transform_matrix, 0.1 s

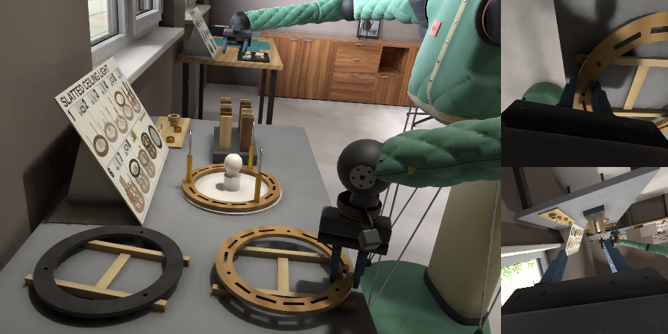R 702 -523 973, 15 89 -42, -99 17 1, 66. L 546 619 791, 0 0 -100, 95 -32 -1, 28. Camera 791 1214 1259, -10 -91 -41, -99 8 8
right matrix: -0.079 -0.985 0.151 0.702 -0.417 0.170 0.893 -0.523 -0.905 0.008 -0.425 0.973; gripper: 0.066
left matrix: 0.322 0.947 -0.005 0.546 0.947 -0.322 0.005 0.619 0.003 -0.006 -1.000 0.791; gripper: 0.028

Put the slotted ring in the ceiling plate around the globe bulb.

right matrix: -0.079 -0.985 0.151 0.702 -0.416 0.170 0.893 -0.523 -0.906 0.008 -0.424 0.973
left matrix: 0.321 0.947 -0.004 0.547 0.947 -0.321 0.004 0.617 0.003 -0.005 -1.000 0.835; gripper: 0.015
